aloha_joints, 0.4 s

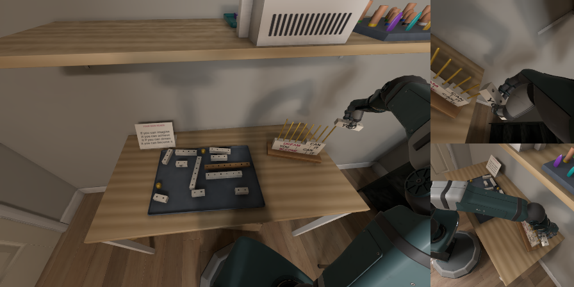R joints -2 23 77 39 -19, 707 28 1043, 10 -20 -98, 95 30 4, 20, tips 15 29 124, 24 63 126, 6 63 125. Torso joints 487. Base. Head 35 49. Camera 4 218 1437, 54 38 -75, 58 -81 0
[-0.038, 0.402, 1.340, 0.685, -0.337, 0.20, 0.015, 0.029, 0.124, 0.024, 0.063, 0.126, 0.006, 0.063, 0.125, 0.487, 0.000, 0.000, 0.000, 0.619, 0.848]

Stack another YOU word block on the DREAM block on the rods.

[-0.038, 0.401, 1.343, 0.683, -0.337, 0.05, 0.017, 0.040, 0.121, 0.023, 0.057, 0.124, 0.006, 0.058, 0.123, 0.487, 0.000, 0.000, 0.171, 0.619, 0.848]
